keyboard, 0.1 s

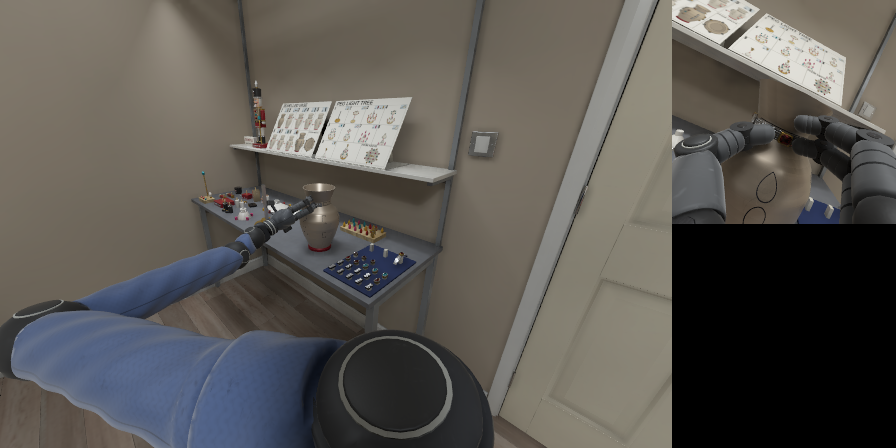R -108 315 980, 66 -27 70, 60 -37 -71, 21, tips 0 -22 159, 15 20 160, -15 21 160. Base. Head -72 22. Camera 1285, 0 39 92, 100 0 0

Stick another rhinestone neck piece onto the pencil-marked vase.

> a2 i1 e1
